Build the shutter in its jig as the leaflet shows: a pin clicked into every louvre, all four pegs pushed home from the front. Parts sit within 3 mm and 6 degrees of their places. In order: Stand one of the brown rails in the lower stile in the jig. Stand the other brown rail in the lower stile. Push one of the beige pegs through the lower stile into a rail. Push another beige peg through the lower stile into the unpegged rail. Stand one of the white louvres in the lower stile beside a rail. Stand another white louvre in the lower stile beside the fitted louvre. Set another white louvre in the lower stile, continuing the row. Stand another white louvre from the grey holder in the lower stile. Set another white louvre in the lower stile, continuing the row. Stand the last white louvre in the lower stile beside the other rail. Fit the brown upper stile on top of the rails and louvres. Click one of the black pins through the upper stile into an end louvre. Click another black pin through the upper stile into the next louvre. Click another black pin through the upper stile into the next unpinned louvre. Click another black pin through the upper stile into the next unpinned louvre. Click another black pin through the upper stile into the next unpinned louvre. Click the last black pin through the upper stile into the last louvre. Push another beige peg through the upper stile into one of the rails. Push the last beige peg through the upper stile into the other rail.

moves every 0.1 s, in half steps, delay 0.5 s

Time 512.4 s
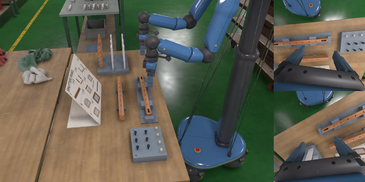C536 R506687623500600500483500401094e582643642 L514687531500600500483500402094e590653543

hold
B500500504
B502499513
B504497525
B505496538
B506495549
B508495558
B509494565
B510493571
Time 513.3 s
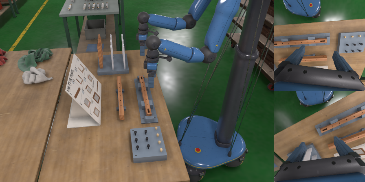C536 R505687620500600500486500401094e581643641 L516687528500600500485500401094e590653543

B510493574
B510493575
B510493572
B510494569
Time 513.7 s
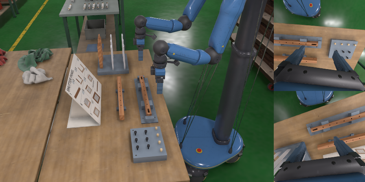C536 R500687601500600500502500400094e573643635 L525687512500600500501500400094e596653539

B509495562
B507495554
B506495544
B504497532
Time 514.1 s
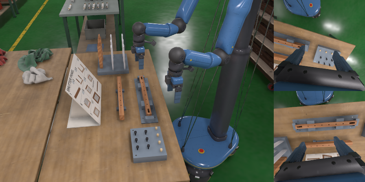C536 R498687574500600500524500403094e562643624 L543687493500600500524500403094e606653535

B502498519
B501499508
hold
hold
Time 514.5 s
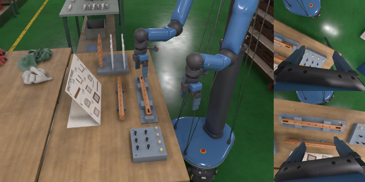C536 R501687552500600500541500409094e554643612 L560687480500600500541500409094e614653533

R500500500 L500500500
hold
hold
R492498512499502501482
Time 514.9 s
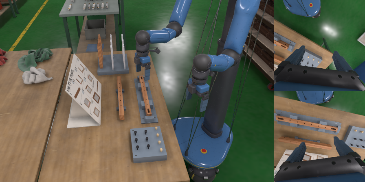C536 R503687546500600500546500411094e552643608 L565687478500600500546500411094e618653533

R482498527500502503500
R465498548500504506500
R451496565498506510500
R445494576498506510500
R446494578498508510500
R457494568498506510500
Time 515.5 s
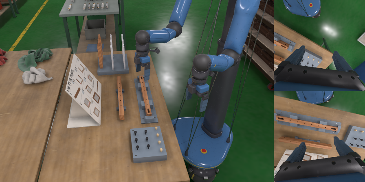C536 R502687547500600500545500411094e552643608 L565687478500600500546500411094e618653533

R463494560500506508500
R460494566500506508500
R453492574500506508500
R458492570500506508500
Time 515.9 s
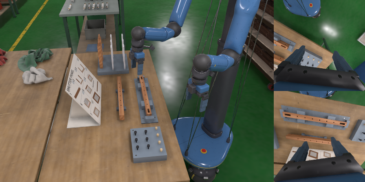C536 R492686561494600499542501409076e552646615 L565687478500600500546500411094e618653533

R464494562501506507500
R461492567500506508500
R458490576500506508500
R462492572500506508500
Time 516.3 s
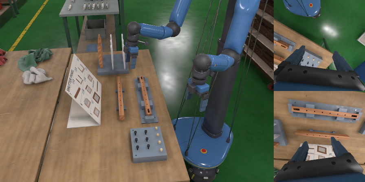C536 R483685576487599498537503407076e553648622 L565687478500600500546500411094e618653533

R465494563500506508500
R462494566500506508500
R455492573500506508500
R458492570500506508500
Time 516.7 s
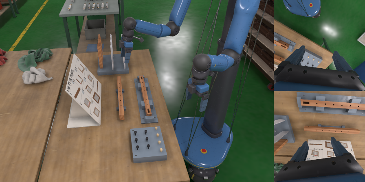C536 R474683591481598498533504406076e552649628 L565687478500600500546500411094e618653533

R461492564500506508500
R460494566500506508500
R458494570500506508500
R458494567500506508500
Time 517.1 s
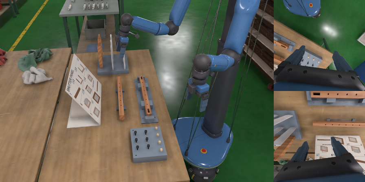C536 R465682606475597498528505404076e552649632 L565687478500600500546500411094e618653533

R457494563500504508500
R456498561497504508500
R453498564497506508500
R453498561498506510500
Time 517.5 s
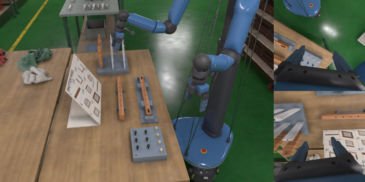C536 R456680622469595498524506403076e549649636 L565687478500600500546500411094e618653533

R453500558498506510500
R449502557497506508500
R443502556495506510500
R437506559494506511500
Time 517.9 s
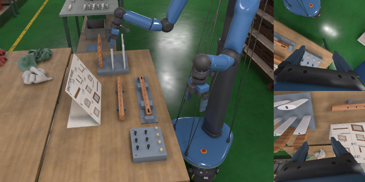C536 R446680636464593498520505402076e544647641 L565687478500600500546500411094e618653533

R436508555494504511500
R451506541495504507500
R470504524497504505500
R487500509
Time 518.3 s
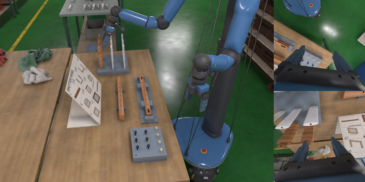C536 R435680649458591497515504401076e538644645 L565687478500600500546500411094e618653533

R497498503
R500498500
hold
hold
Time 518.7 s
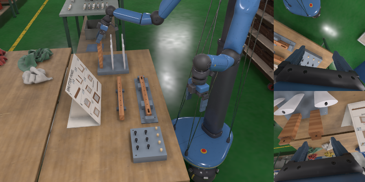C536 R422681661452587495511501401076e529638651 L565687478500600500546500411094e618653533

hold
hold
R500510500
R500520500
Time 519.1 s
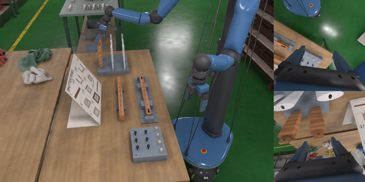C536 R420682662450587495510500401076e528637651 L565687478500600500546500411094e618653533

R499532499
R499542499
R499546499
R500544500
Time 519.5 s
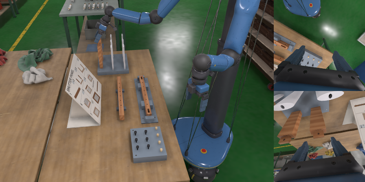C536 R420682662450587495510500401076e528637651 L565687478500600500546500411094e618653533

R501534499
R501522499
R501510499
hold
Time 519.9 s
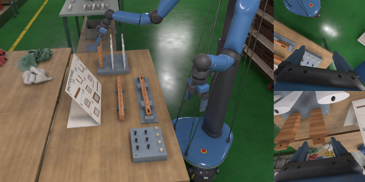C536 R420689662450587495510500401076e528637651 L565687478500600500546500411094e618653533

R501500501
R501500501500498500468
hold
hold
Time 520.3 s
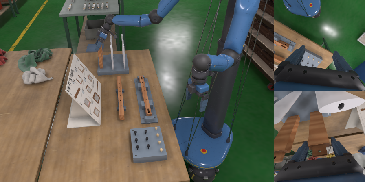C536 R419697662450587495510500401076e527637651 L565687478500600500546500411094e618653533

hold
hold
hold
hold
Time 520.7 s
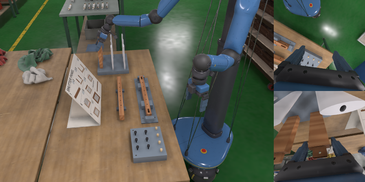C536 R420697662450587495511500401075e527637651 L565687478500600500546500411094e618653533

hold
R500486500
R500470500
R500448500
R502432496
R514432480
R525446459
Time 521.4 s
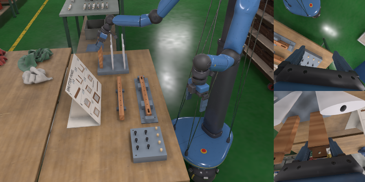C536 R420697662450587495511500401060e527637651 L565687478500600500546500411094e618653533

R539468436
R551486416
R553494412
R550496418499502499500
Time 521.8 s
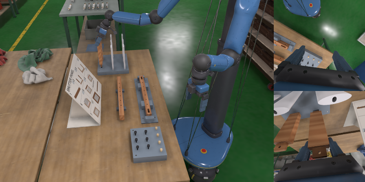C536 R420687662450587495511500401060e528637651 L565687478500600500546500411094e618653533

R543498432
R536498441
R540498434
R547498426
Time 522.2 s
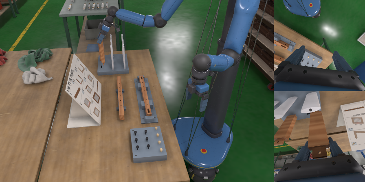C536 R428679648450587495511500401060e536643646 L565687478500600500546500411094e618653533

R545498430
R539498438
R539498436
R544498429
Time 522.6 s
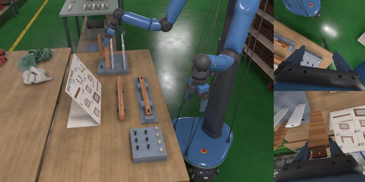C536 R438678633451587495510500401060e544647640 L565687478500600500546500411094e618653533

R544500429
R542500433
R540498437
R540500437
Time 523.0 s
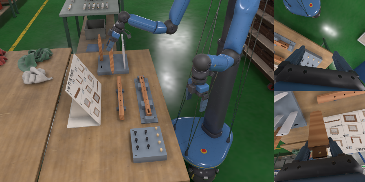C536 R447678617451587495510500401060e551649636 L565687478500600500546500411094e618653533

R542500430
R547498426
R542498433
R537500440
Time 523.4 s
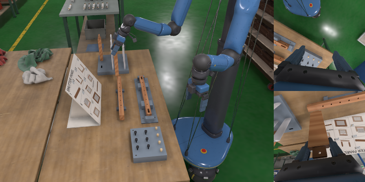C536 R456678602451587495510500401060e556651633 L565687478500600500546500411094e618653533

R540500434
R547500426
R543500432500500500500
R539502438
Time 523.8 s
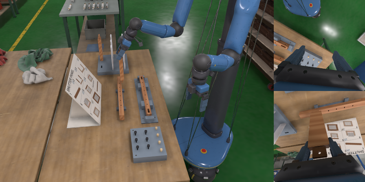C536 R466678587450587495510500401060e560651629 L565687478500600500546500411094e618653533

R540502434
R544500429
R545500430
R543502434
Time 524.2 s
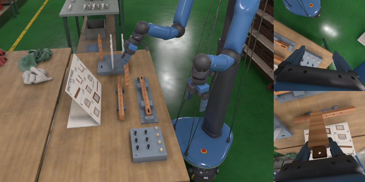C536 R475678572450587495510500401060e561651625 L565687478500600500546500411094e618653533

R542502436
R540502434
R547502426
R551502416
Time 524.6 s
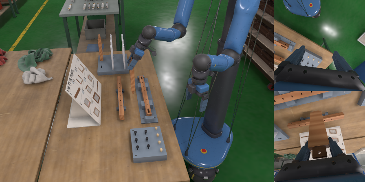C536 R484678557450587495510500400060e562650619 L565687478500600500546500411094e618653533

R553504418
R547506426
R529512455
R512516484
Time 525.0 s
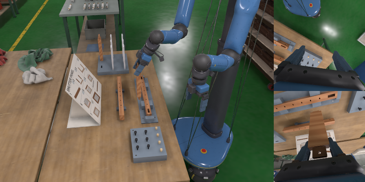C536 R494679542450587495510500400060e562647612 L565687478500600500546500411094e618653533

R503512497
hold
R501500501
hold
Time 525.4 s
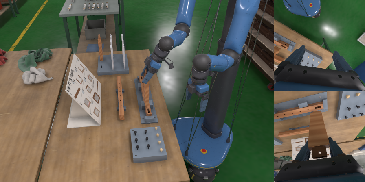C536 R504681524450587495510500400060e563642600 L565687478500600500546500411094e618653533

R500500500500502500500
hold
hold
hold
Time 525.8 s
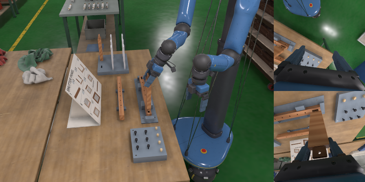C536 R506683522451587495510500401060e564642599 L565687478500600500546500411094e618653533

hold
hold
R503500500
R504502502500498500500
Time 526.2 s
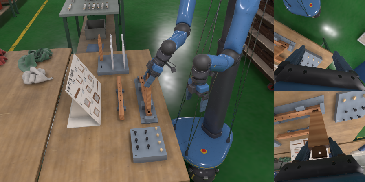C536 R506683522451587495509500400060e564642599 L565687478500600500546500411094e618653533

R504506502501498501500
R503508503
R504508502
R503508500
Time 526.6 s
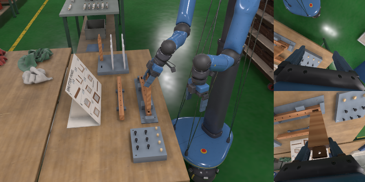C536 R506683522451587495509500400060e564642599 L565687478500600500546500411094e618653533

R501510501
R501510501
R501510501500498500500
R500510500
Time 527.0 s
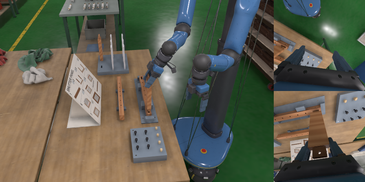C536 R507685522450587496510501401060e564642599 L565687478500600500546500411094e618653533

R500510500500500500500
R500510500
R500510500
R500510500
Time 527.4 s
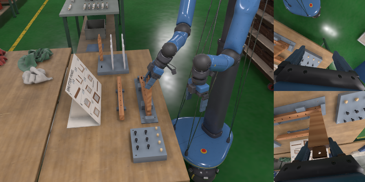C536 R507687522450586495510500400060e565642600 L565687478500600500546500411094e618653533

R501510501
R501508501
R500508500
R500506500
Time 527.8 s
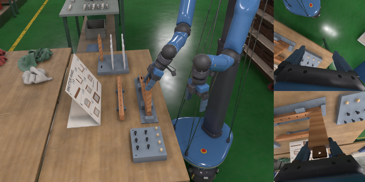C536 R507690522450586495511501401060e565643600 L565687478500600500546500411094e618653533

hold
R501504501
hold
hold
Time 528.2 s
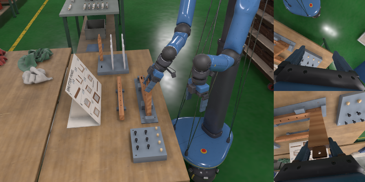C536 R507692522450586495511501401060e565643600 L565687478500600500546500411094e618653533

R500500500
hold
hold
hold
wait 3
